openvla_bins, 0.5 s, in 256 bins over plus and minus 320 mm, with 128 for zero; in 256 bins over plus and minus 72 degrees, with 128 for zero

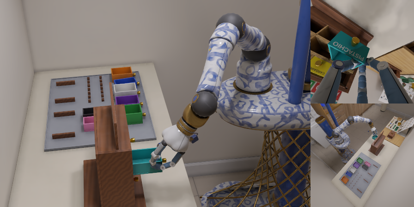R 2 188 1467, -57 74 36, 15 53 -84, 0, tips 0 -11 146, 5 4 145, -5 3 146. Base. Camera 1871, -3 -86 -50

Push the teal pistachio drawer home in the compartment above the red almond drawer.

124 128 127 129 128 128 36 128 128 128 128 128 128 128 128 128 128 128 128
